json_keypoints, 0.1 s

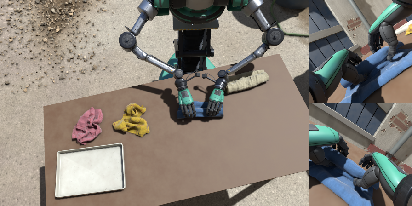R 602 -49 837, 45 24 -86, 87 12 49, 51, tips 15 14 124, 21 79 125, 4 80 126, -13 80 121, -28 82 110. L 606 41 835, 66 -29 -69, -66 22 -72, 34, tips 16 -17 125, 21 -68 126, 4 -65 126, -12 -62 122, -27 -60 109. Base. Camera 1152 -166 2154, -42 -7 -91, 0 100 -7
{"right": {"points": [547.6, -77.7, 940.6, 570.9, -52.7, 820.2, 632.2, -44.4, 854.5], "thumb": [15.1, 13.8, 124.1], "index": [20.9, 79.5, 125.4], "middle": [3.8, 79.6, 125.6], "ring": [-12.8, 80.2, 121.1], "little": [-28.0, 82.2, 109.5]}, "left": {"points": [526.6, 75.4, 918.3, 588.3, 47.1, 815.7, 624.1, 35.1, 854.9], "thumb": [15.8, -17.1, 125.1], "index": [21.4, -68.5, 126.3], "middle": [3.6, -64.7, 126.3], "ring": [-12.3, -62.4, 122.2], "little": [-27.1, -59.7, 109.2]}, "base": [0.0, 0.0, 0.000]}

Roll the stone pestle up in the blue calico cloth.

{"right": {"points": [567.2, -77.5, 944.4, 570.2, -51.5, 822.0, 636.4, -43.4, 845.9], "thumb": [15.0, 14.1, 124.1], "index": [20.9, 79.4, 125.4], "ring": [-12.8, 80.3, 121.1], "little": [-27.9, 82.4, 109.5]}, "left": {"points": [527.0, 75.3, 917.0, 593.7, 45.2, 819.8, 619.9, 36.4, 848.7], "thumb": [17.7, -52.1, 115.1], "index": [20.7, -49.5, 120.3], "middle": [3.9, -54.1, 122.3], "ring": [-11.7, -57.2, 120.4], "little": [-27.1, -59.4, 109.1]}, "base": [0.1, 0.0, 0.000]}
